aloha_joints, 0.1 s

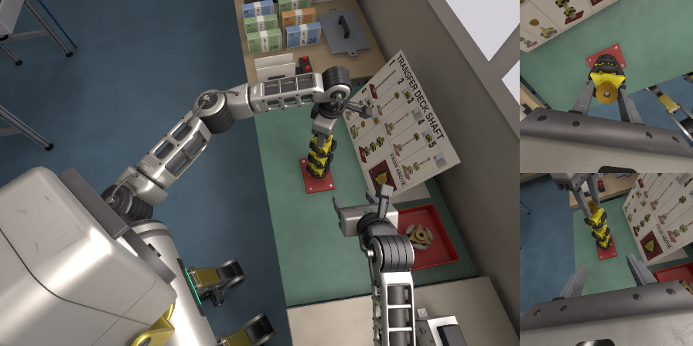R joints 70 30 -56 98 -100 66 -6, 517 4 282, 31 69 -65, 92 -40 0, 71. L joints 95 24 -84 54 -91 100 -29, 583 204 246, 0 0 -100, -86 -52 0, 43. Torso joints 405. Base. Camera 237 -134 958, 16 42 -89, 86 -50 -8
[1.663, 0.426, -1.460, 0.943, -1.591, 1.747, -0.507, 0.39, 1.227, 0.526, -0.974, 1.718, -1.739, 1.155, -0.112, 0.65, 0.405, 0.000, 0.000, 0.000]

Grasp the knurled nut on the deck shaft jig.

[1.662, 0.424, -1.458, 0.941, -1.595, 1.750, -0.031, 0.39, 1.227, 0.526, -0.974, 1.718, -1.739, 1.155, -0.112, 0.65, 0.405, 0.000, 0.000, 0.000]
